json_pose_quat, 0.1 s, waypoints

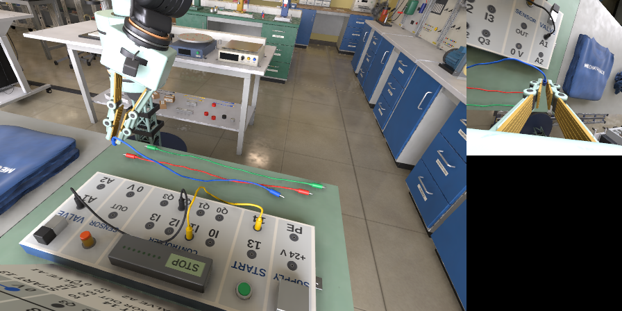R 425 -735 937, -38 -15 -91, -91 -14 40, 11. Camera 808 -1166 1279, -15 78 -61, 97 25 8
{"arm": {"position": [0.425, -0.735, 0.937], "rotation": [0.185, 0.747, -0.631, -0.097], "gripper": 0.011}}

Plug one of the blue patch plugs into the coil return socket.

{"arm": {"position": [0.429, -0.746, 0.935], "rotation": [0.204, 0.706, -0.676, -0.045], "gripper": 0.000}}
